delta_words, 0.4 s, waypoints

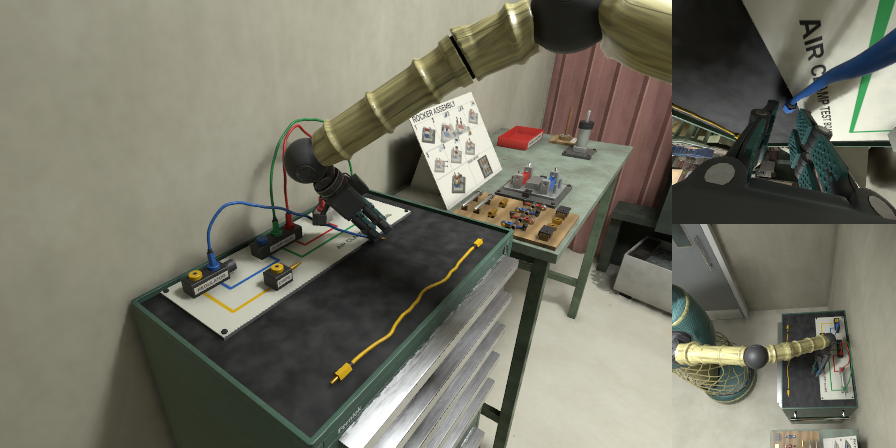R 74 444 827, 61 76 24, -25 -10 96, 26. Base. Camera 486, -2 47 88, 100 3 0

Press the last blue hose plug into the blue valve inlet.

R down 8 away 1 tipaway 0 open 1 B500500500
